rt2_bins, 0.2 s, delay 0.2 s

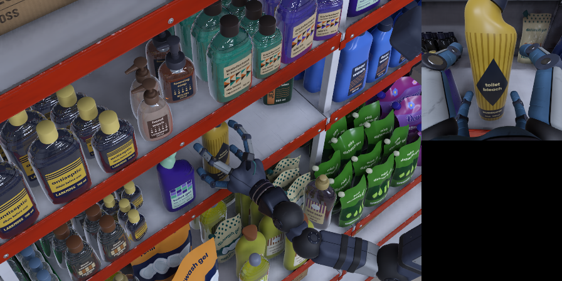R 567 211 1253, 100 3 -2, 1 -71 -71, 131, tips 0 -75 146, 72 0 147, 0 72 147, -72 0 147. Base. Camera -199 760 2628, 47 -33 -82, -61 -79 -4

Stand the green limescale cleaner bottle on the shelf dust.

0 128 128 128 128 128 128 0 128 125 127 131 128 128 128 131 128 125 128 128 128 128 128
